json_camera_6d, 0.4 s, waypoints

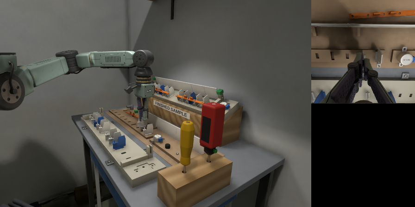R -50 57 806, -1 97 26, 55 22 -80, 1. Base. Camera 339, 1 -97 -26
{"arm": {"position": [-0.050, 0.057, 0.806], "rotation": [0.833, -0.138, 0.536, 0.553, 0.218, -0.804], "gripper": 0.001}, "base": [0.000, 0.000, 0.000]}

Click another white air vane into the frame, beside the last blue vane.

{"arm": {"position": [-0.066, 0.028, 0.729], "rotation": [0.832, -0.139, 0.537, 0.554, 0.219, -0.803], "gripper": 0.000}, "base": [0.000, 0.000, 0.000]}
